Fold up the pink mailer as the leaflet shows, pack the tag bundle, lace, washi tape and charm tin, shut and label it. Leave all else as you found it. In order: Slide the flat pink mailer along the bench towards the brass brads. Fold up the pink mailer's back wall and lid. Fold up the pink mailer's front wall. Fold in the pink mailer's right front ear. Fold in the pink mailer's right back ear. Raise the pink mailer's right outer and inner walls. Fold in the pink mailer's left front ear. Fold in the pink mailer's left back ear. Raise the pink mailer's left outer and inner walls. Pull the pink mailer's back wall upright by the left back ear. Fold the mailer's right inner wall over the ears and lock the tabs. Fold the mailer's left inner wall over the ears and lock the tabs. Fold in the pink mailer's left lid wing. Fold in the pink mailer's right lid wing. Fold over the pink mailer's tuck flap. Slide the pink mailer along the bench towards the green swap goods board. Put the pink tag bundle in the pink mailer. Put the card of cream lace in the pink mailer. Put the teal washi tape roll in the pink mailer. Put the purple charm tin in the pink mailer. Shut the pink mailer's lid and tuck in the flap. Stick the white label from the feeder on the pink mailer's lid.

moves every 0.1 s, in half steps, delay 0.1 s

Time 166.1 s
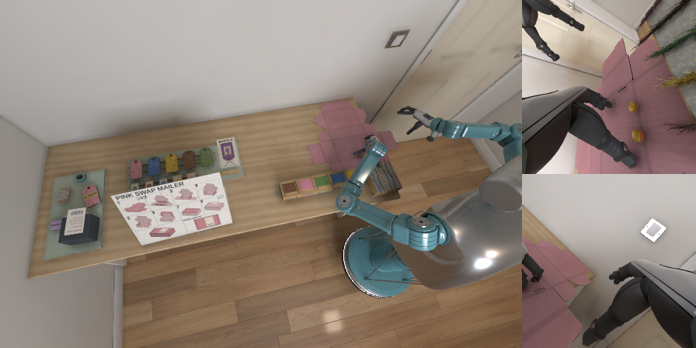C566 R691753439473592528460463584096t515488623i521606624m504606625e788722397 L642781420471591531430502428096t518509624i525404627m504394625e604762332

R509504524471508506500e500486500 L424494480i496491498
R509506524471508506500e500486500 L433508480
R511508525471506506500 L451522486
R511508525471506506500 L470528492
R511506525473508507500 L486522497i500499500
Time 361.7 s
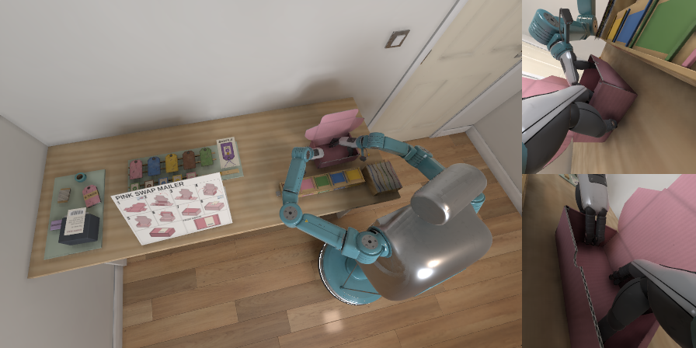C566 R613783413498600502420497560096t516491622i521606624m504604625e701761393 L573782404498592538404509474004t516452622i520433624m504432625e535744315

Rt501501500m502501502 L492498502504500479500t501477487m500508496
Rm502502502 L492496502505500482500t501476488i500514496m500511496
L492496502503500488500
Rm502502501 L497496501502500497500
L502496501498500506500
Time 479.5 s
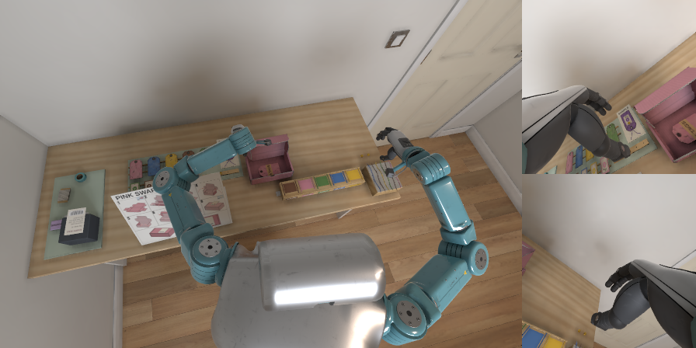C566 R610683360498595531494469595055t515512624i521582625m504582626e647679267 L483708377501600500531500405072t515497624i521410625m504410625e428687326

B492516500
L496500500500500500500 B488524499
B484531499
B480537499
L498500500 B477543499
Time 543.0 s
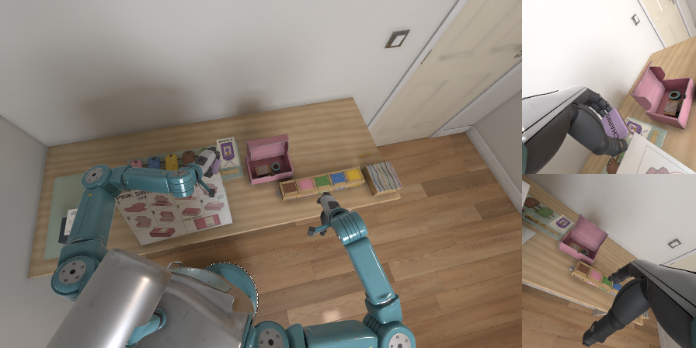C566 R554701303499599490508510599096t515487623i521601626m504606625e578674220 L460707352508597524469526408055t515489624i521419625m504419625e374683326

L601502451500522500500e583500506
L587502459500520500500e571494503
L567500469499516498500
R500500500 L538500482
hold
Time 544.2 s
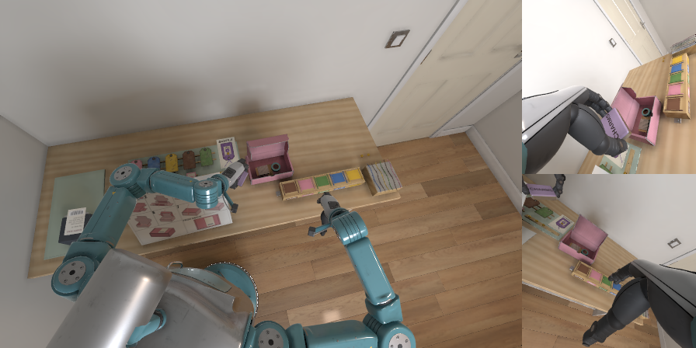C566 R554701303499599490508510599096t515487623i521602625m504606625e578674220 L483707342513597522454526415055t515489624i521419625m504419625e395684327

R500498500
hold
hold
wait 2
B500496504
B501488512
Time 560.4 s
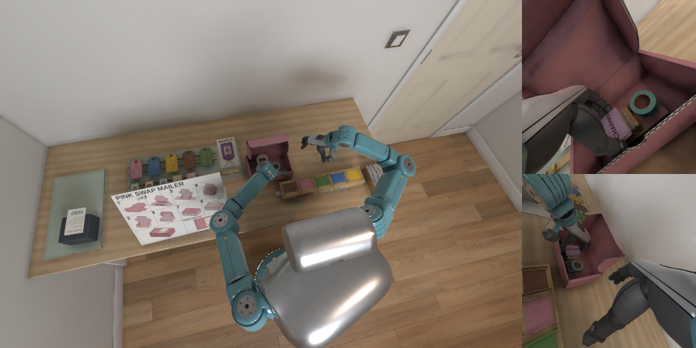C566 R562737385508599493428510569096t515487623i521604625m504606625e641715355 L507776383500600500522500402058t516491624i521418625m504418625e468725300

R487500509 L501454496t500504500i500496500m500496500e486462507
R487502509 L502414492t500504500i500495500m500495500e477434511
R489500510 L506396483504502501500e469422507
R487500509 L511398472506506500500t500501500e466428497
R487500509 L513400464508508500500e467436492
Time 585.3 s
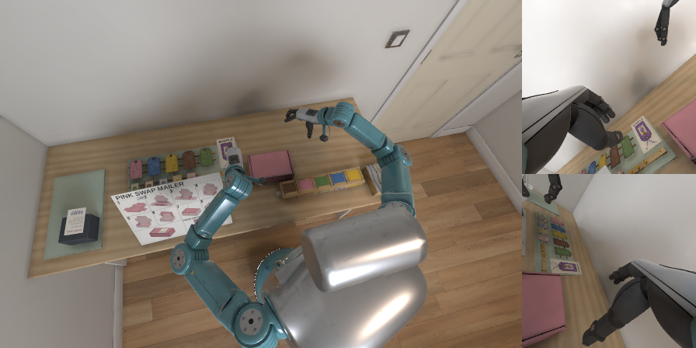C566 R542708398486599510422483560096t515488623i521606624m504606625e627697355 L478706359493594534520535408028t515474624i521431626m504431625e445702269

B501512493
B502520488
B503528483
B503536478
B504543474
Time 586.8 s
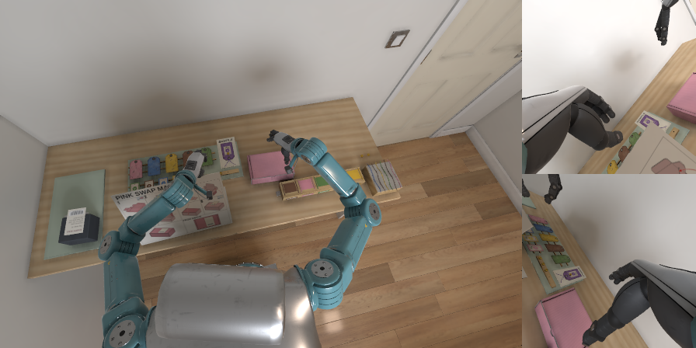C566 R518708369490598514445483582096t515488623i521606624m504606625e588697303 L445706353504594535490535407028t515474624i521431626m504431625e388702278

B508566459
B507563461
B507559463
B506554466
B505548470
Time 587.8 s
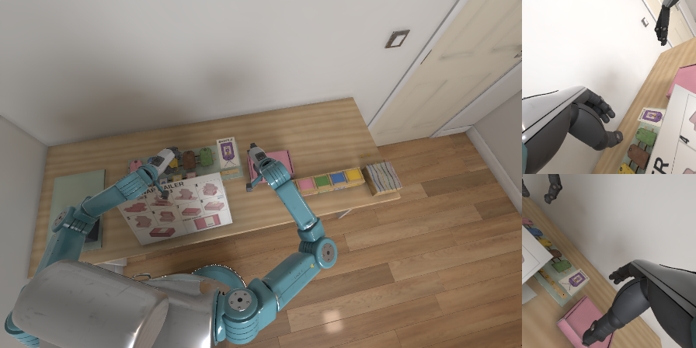C566 R496708355494599516466483593096t515488623i521606624m504606625e546697273 L421706356512594533468535412028t515474624i521431626m504431625e347702297

hold
hold
hold
B500501500 E507501
E528504
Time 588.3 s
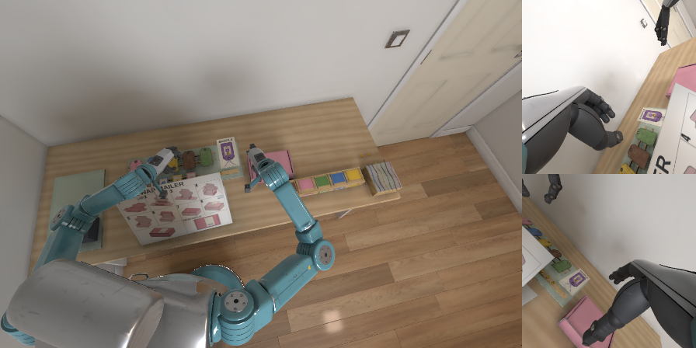C566 R496708354494598516467483593096t515488623i521606624m504606625e544697271 L421706356512594533467535412028t515474624i521431626m504431625e344702299

E560508
E593513
E621518
E639521
E644522
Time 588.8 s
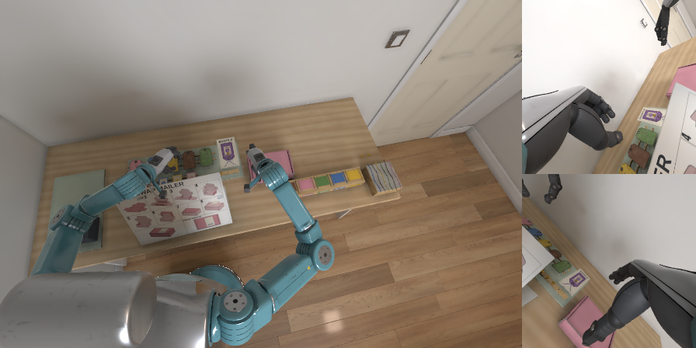C566 R496708354494599516467483593096t515488623i521606624m504606625e544697271 L421706356512594533467535412028t515474624i521431626m504431625e344702299

E637520
E617517
E586512
E551507
hold
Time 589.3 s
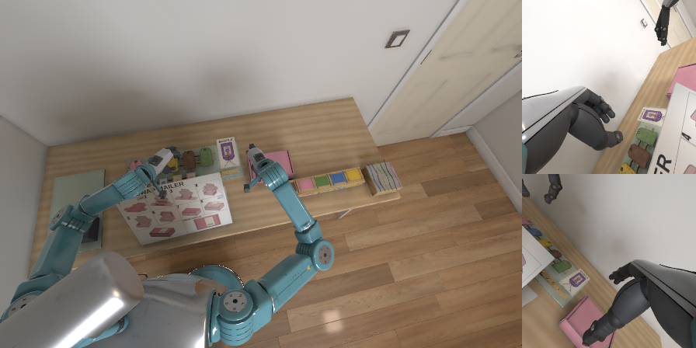C566 R496708354494599516467483593096t515488623i521606624m504606625e544697271 L421706356512594533467535412028t515474624i521431626m504431625e344702299

hold
hold
hold
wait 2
L473506499493496501500
L443514500483492503500
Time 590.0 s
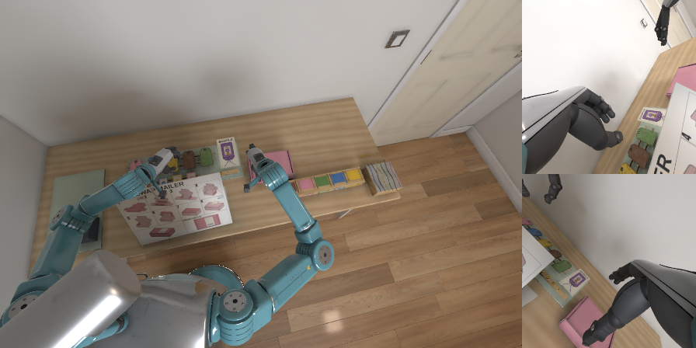C566 R496708354494599516467483593096t515488623i521606624m504606625e544697271 L421706356512594533467535412028t515474624i521431626m504431625e344702299

L415522500473488504500
L402526498467484504500
L397530498467482504500
L395530500466484506500
L393530500466484506500
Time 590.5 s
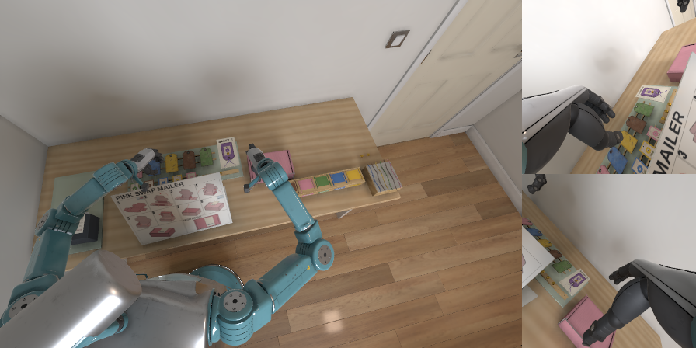C566 R496708354494598516467483593096t515488623i521606624m504606625e544697271 L400712355507599512477513403028t515474624i521431626m504431625e333701295

L393528500466482506500
L394530498466482506500e459482482
L394530498466484506500
L393530497469484506500
L395532494470484504500
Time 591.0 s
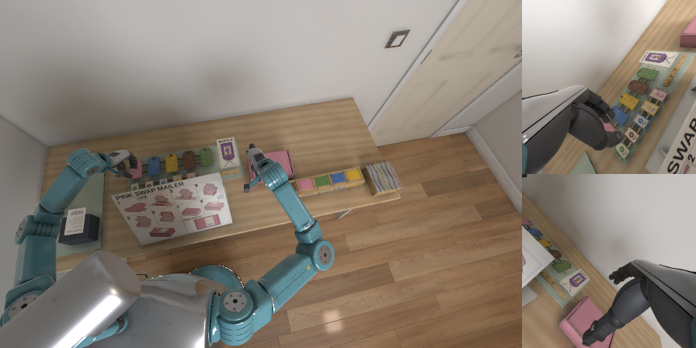C566 R496708354494598516467483593096t515488623i521606624m504606625e544697271 L371720353503598481492482402028t515474624i521431626m504431625e322698290

L395534489473486504500
L397534484475488503500
L397536479477488503500
L398538474480490503500
L400538470483492503500
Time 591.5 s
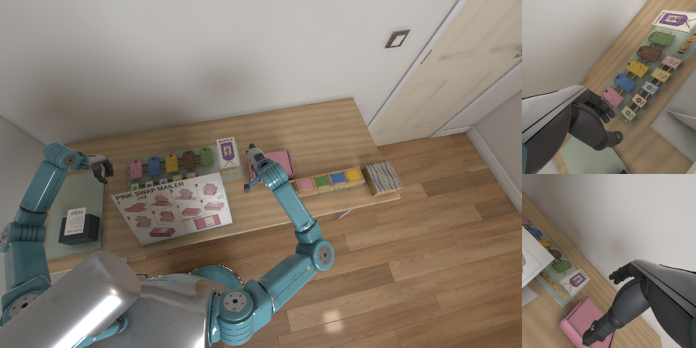C566 R496708354494599516467483593096t515488623i521606624m504606625e544697271 L344728349504591459505458409028t515474624i521431626m504431625e314696284

L402538467486492500500
L404540463487494499500
L404540460489494500500
L404538460489494500500
L405540462489494500500
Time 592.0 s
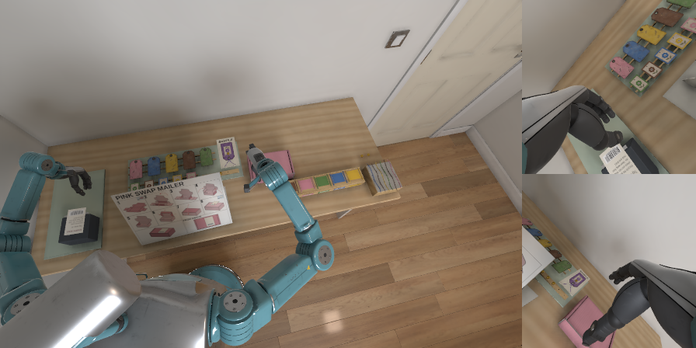C566 R496708354494598516467483593096t515488623i521606624m504606625e544697271 L318739339507585447510447416028t515474624i521431626m504431625e306695274

L414546465490494499500
L427552469492496500500
L455552480
L482546493
L499530499
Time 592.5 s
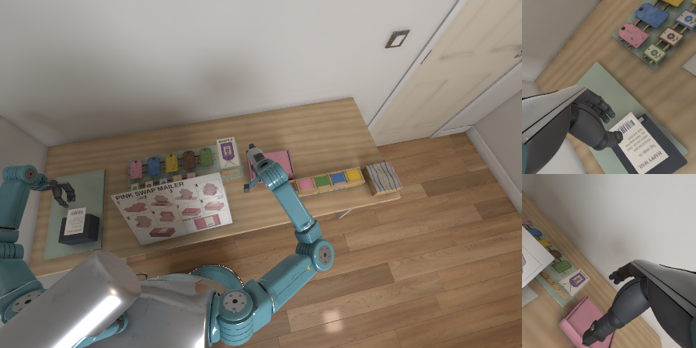C566 R495708354494599516467483593096t515488623i521606624m504606625e544697271 L298751331510580441513440421028t515474624i521431626m504431625e303696269

hold
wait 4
L501500501
hold
hold
hold
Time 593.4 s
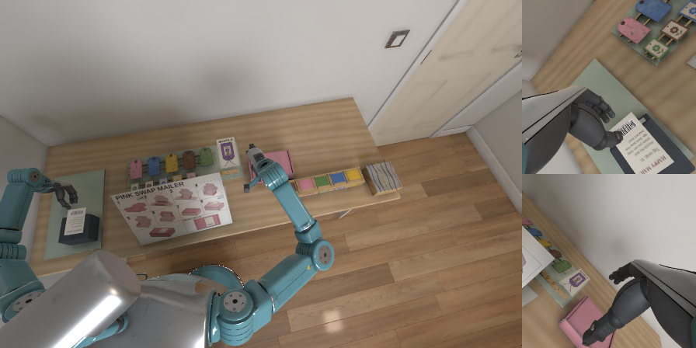C566 R496708354494599516467483593096t515488623i521606624m504606625e544697271 L298754331510580441513440421028t515474624i521431626m504431625e304697269

L501514499
L500528497500502500500
L499540496
L499542493500502500500
L501534484e494504489
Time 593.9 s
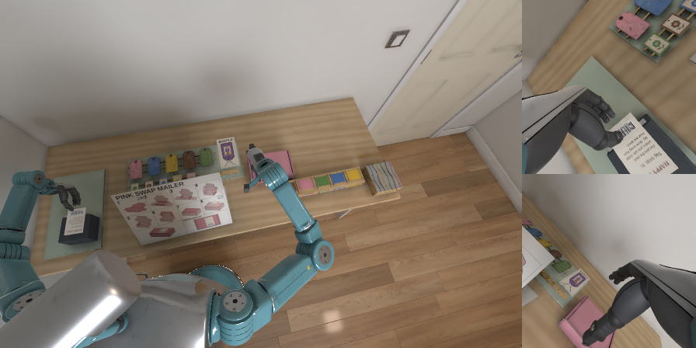C566 R496708354494599516467483593096t515488623i521606624m504606625e544697271 L298760330509580441513440421028t515474624i521431626m504431625e304699269

L504518479
L503506477
L504502482
L503500489
hold
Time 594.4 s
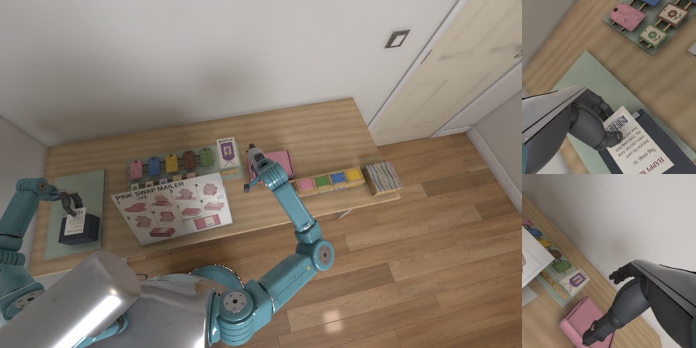C566 R496708354494599516467483593096t515488623i521606624m504606625e544697271 L299764325509580441512440421028t515474624i521431626m504431625e302699265

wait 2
Lt500496500i500506500m500504500
L499500501
Li500506499m500504500
Lt500497500i500506499m500504500
Lt500497500i500505500m500504500
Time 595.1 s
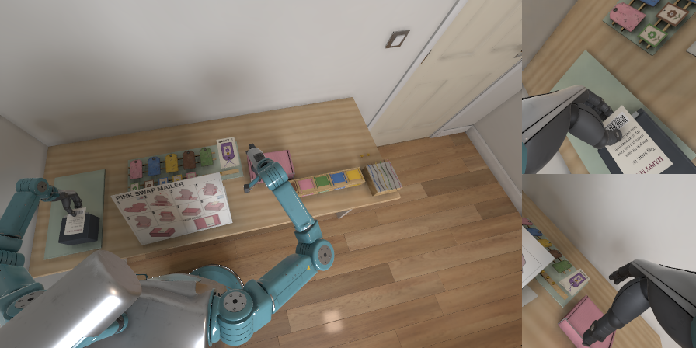C566 R496708354494599516467483593096t515488623i521606624m504606625e544697271 L299764325509580441512440421020t516471624i521437625m504435625e302699264

Lm500504500
Lt499497500i500504500m500505500
Lt499497500i500505500m500504500
Lt500497500i500505500m500505500
Lt500496500i500505500m500505500
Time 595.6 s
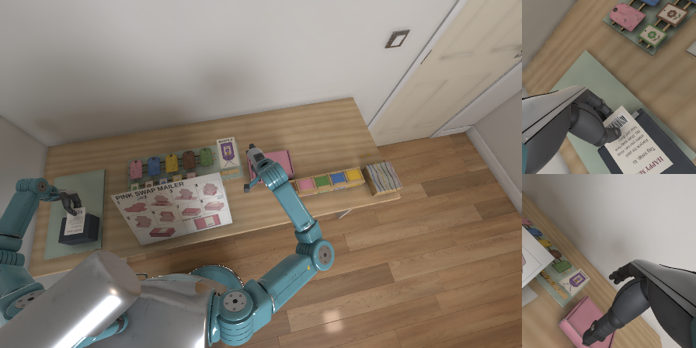C566 R496708354494599516467483593096t515488623i521606624m504606625e544697271 L299764325509580441512440421010t515467624i521444625m504441625e302699264

L500500500t500501500i500505500m500505500
L500500500m500505500
Lt500496499i500504499m500500499
Lt501489497i499505497m500500499
Lt502484495i499507496m500501498
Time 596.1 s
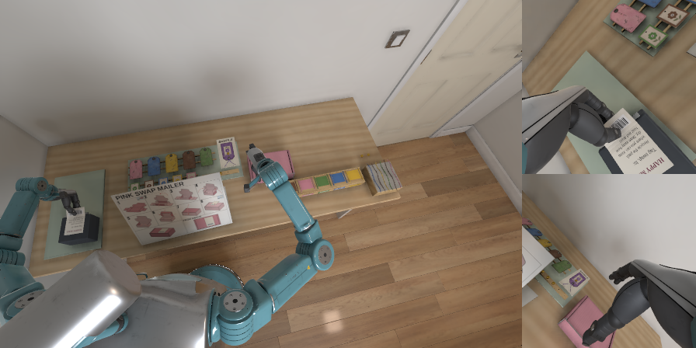C566 R496708354494599516467483593096t515488623i521606624m504606625e544697271 L299764326509580441512440421005t515468624i521448626m504448625e302699265

Lt502484495
Lt502486496
L499502504
L500500506t501488496
L499500507
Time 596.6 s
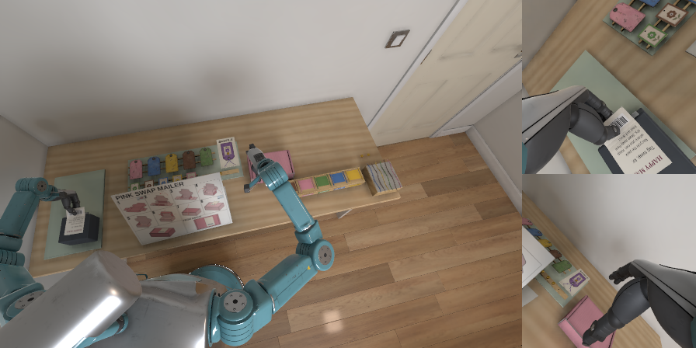C566 R496708354494598516467483593096t515488623i521606624m504606625e544697271 L299764325509580440512440421000t515464624i521450624m504449623e302699265

L499500510
L499498510
L499496510t501487496i500504499
L499496510
L499496510
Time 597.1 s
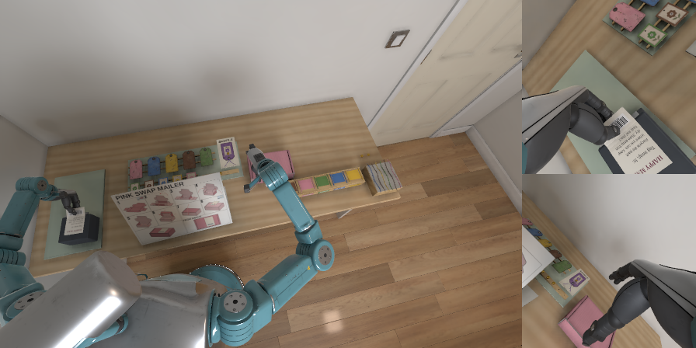C566 R496708354494598516467483593096t515488623i521606624m504606625e544697271 L299763325509579440512439422000t515464624i521451624m504449623e302699265

hold
L499498510
hold
L499494507
L500486503
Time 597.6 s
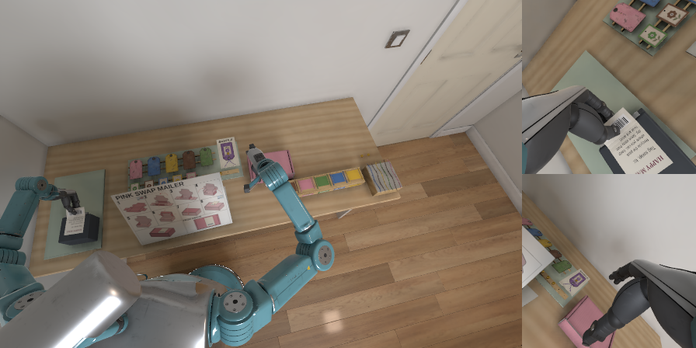C566 R496708354494598516467483593096t515488623i521606624m504606625e544697271 L298763326509579440512439422000t515464624i521450625m504449623e302699265

L501474499i499505498m500501500
L504468487i499506498m500503500
L501460479m500504499
L504456476
L504452476i499507497
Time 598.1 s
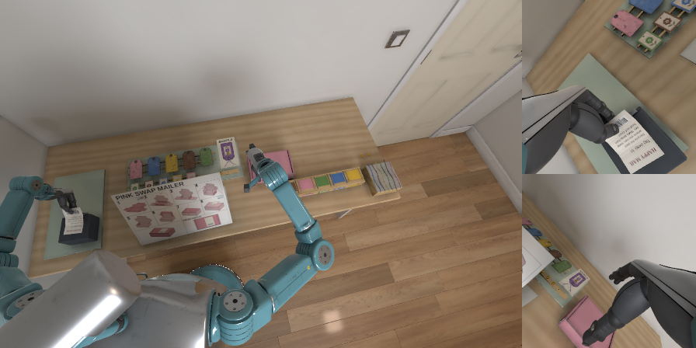C566 R496708354494599516467483593096t515488623i521606624m504606625e544697271 L299757324509580441512440421000t515461623i521450625m504449624e299696262

L504450473
L503446475
L503444475
L503456483
L501478490
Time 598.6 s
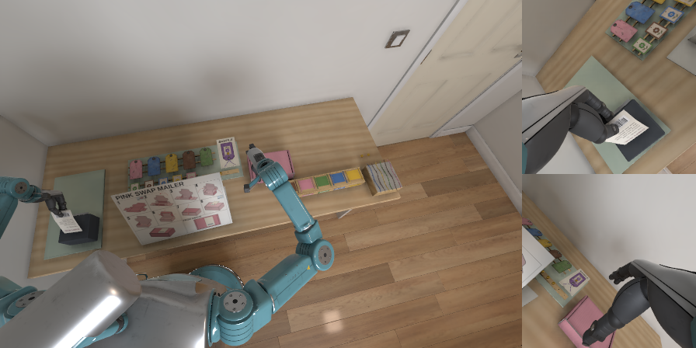C566 R496708354494599516467483593096t515488623i521606624m504606625e544697271 L300743317509580441512440421000t515461623i520451625m504449624e294688255

Li500506498m500504498
hold
hold
L500478503500504500500
L501460507500510500500
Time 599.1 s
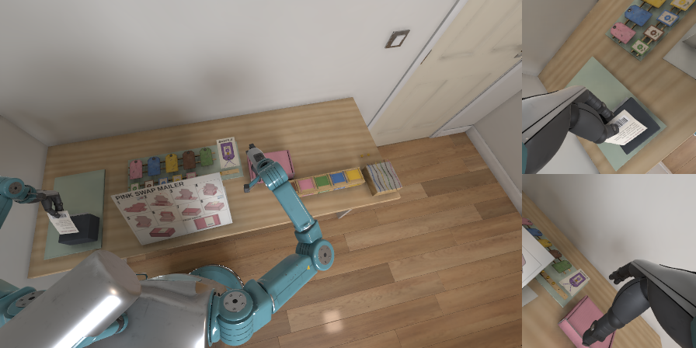C566 R496708354494599516467483593096t515488623i521606624m504606625e544697271 L300740316509580441512440421000t515461623i521451625m504449624e293687254

L504460510499520501500
L506476514499532501500
L507486516499536501500
L508490517499538501500
L508492517499538501500
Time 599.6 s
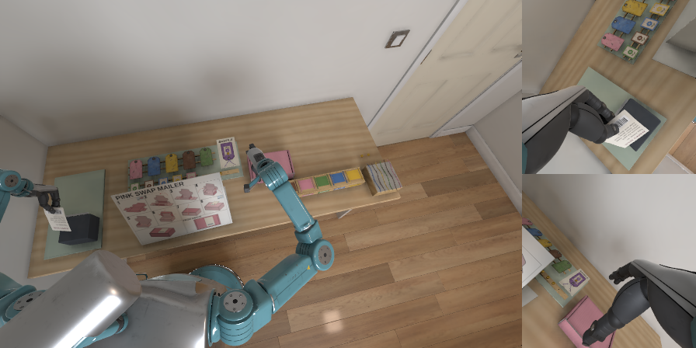C566 R496708354494599516467483593096t515488623i521606624m504606625e544697271 L301733319496580440496440420000t515461623i521451625m504449624e295687258

L507492516499538501500t501490497m501505498
L507492516499536501500
L506492514499536501500
L507492516499538501500
L506492514499538501500
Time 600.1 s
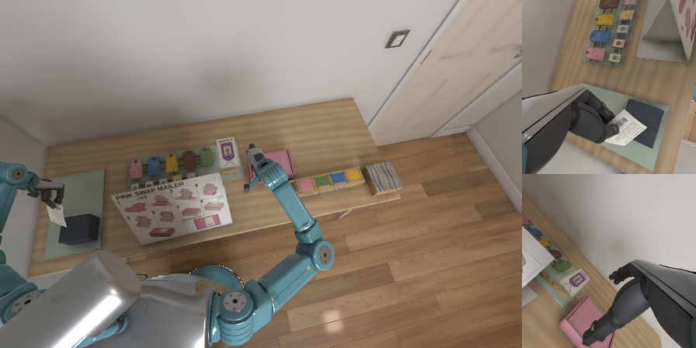C566 R496708354494599516467483593096t515488623i521606624m504606625e544697271 L302730323475579444471439427000t515461624i521451625m505450624e298689264

L507492516499538501500
L506492514499536501500
L506490514500536503500
L506492514500538503500
L506492514499538501500
